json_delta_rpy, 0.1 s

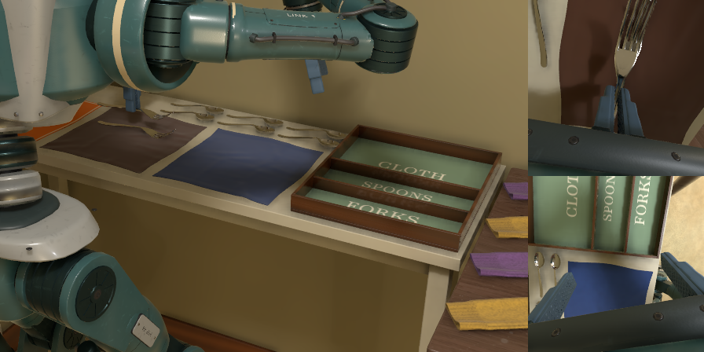R 418 -306 213, 0 -27 -96, -94 -34 10, 110. L 460 140 57, -1 1 -100, -100 -1 1, 6. Base. Camera -829 -823 719, 79 40 -46, 45 -89 1

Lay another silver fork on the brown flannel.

{"left": {"position": {"x": -2.7, "y": -2.3, "z": -7.5}, "grip": 0.00}}
